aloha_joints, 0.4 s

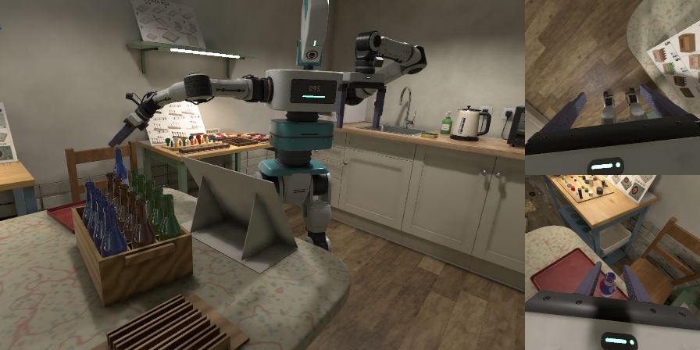R joints 93 46 100 107 133 52 -66, -52 -807 986, -19 -68 -70, -97 26 0, 52. L joints 116 17 -94 87 -65 95 -109, 439 37 1129, 0 0 -100, 0 -100 0, 128. Torso joints 398. Base. Camera 1362 -559 1250, -92 27 -28, 27 96 4
[2.027, 0.295, -1.644, 1.523, -1.138, 1.652, -1.910, 1.00, 1.619, 0.811, 1.737, 1.859, 2.320, 0.916, -1.157, 0.40, 0.398, 0.000, 0.000, 0.000]

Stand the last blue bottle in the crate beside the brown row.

[2.027, 0.294, -1.644, 1.523, -1.138, 1.652, -1.910, 1.00, 1.591, 0.823, 1.804, 1.841, 2.369, 0.886, -1.191, 0.40, 0.398, 0.000, 0.000, 0.000]
